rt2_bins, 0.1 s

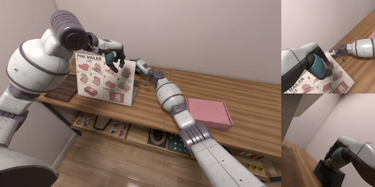R 888 262 97, 46 68 -57, 32 47 82, 0, tips 21 49 153, 30 64 155, 6 68 154. L 588 243 309, 13 -6 -99, -94 32 -14, 8, tips 21 -37 153, 24 -78 155, 9 -54 93. Base. Head 14 49. Camera 165 19 637, 64 16 -75, 25 -97 0

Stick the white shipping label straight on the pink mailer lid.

0 124 128 136 128 128 128 255 128 128 128 128 128 128 128 128 128 128 128 128 128 128 128 236 128 128 128 128 128 128 128 128 128 128 128 128 128 128
